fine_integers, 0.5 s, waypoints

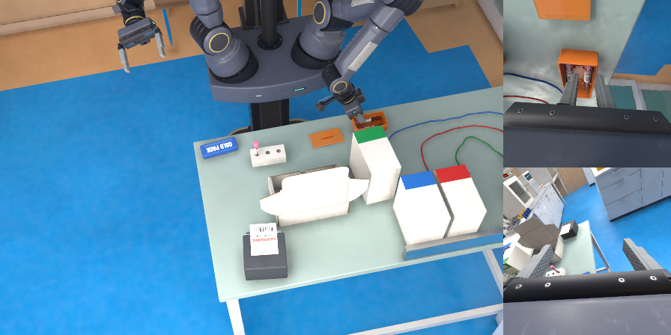R 186 -415 322, 96 7 -28, -3 -94 -34, 110. L 319 232 47, 0 42 -91, -100 -1 0, 25. Base. Camera 1555 -245 1659, -57 5 -82, 17 98 -6
18628,-41494,32170,-23057,3336,-16980,11000,31950,23246,4733,-19872,19748,4432,2522,0,0,0

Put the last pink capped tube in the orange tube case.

18565,-41499,32181,-23056,3341,-16973,11000,32758,17408,8953,-21905,19783,1948,3222,-2,0,-3
